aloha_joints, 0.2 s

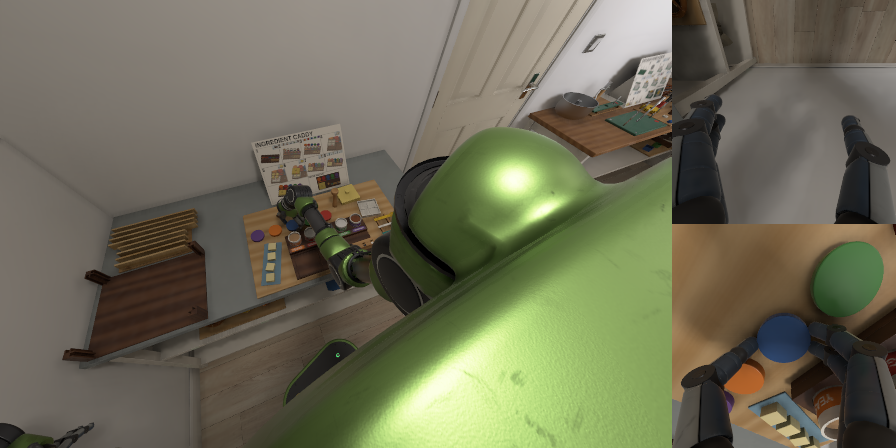R joints 14 20 72 27 -62 134, 637 -318 29, -1 -1 -100, -90 -43 1, 54, tips 0 -37 145, 12 35 147, -12 34 147. L joints 35 10 96 -39 -111 -75, 407 530 84, 11 8 -99, -86 50 -6, 126, tips 0 75 145, 12 -74 147, -12 -74 147. Torso joints 676. Base. Head -45 55. Camera 84 -50 871, 40 -40 -82, -70 -71 0
[0.616, 0.173, 1.668, -0.677, -1.945, -1.314, 1.00, 0.000, 0.075, 0.145, 0.012, -0.074, 0.147, -0.012, -0.074, 0.147, 0.251, 0.353, 1.251, 0.475, -1.084, 2.336, 0.43, 0.000, -0.037, 0.145, 0.012, 0.035, 0.147, -0.012, 0.034, 0.147, 0.676, 0.000, 0.000, 0.000, -0.780, 0.964]

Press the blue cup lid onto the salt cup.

[0.616, 0.173, 1.668, -0.677, -1.946, -1.314, 1.00, 0.000, 0.075, 0.145, 0.012, -0.074, 0.147, -0.012, -0.074, 0.147, 0.252, 0.352, 1.251, 0.481, -1.081, 2.332, 0.28, 0.000, -0.007, 0.136, 0.012, 0.009, 0.140, -0.012, 0.009, 0.140, 0.676, 0.000, 0.000, 0.000, -0.780, 0.964]
